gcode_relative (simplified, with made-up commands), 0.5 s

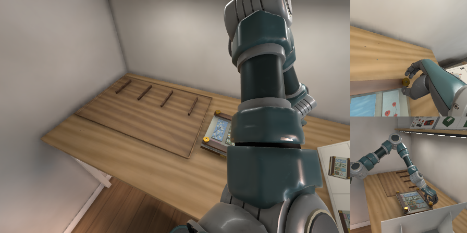R 138 -653 71, 0 0 -100, -13 -99 0, 31, tips 15 24 125, 24 70 125, 7 70 125, -10 40 66, -21 39 60. Base. Head -38 46. Camera 116 -54 557, 55 -42 -72, -61 -79 0

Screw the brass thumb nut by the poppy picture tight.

G91 G1 X-0.3 Y-0.2 Z-2.2 A0.0 B-0.2 C18.2 S17.4
M100 (thumb) 0.0 5.0 0.1
M100 (index) 0.1 -8.0 0.1
M100 (middle) 0.0 -8.8 0.1
